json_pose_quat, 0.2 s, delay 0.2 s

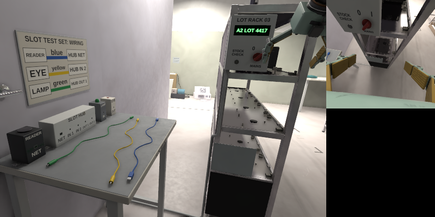R 135 -773 393, 8 -61 -79, -100 -5 -6, 176. Base. Camera 433 176 418, 24 -93 -29, -96 -27 4
{"arm": {"position": [0.135, -0.773, 0.393], "rotation": [0.202, 0.679, -0.658, 0.254], "gripper": 0.176}, "base": [0.000, 0.000, 0.000]}

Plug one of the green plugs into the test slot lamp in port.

{"base": [0.009, 0.000, 0.000]}
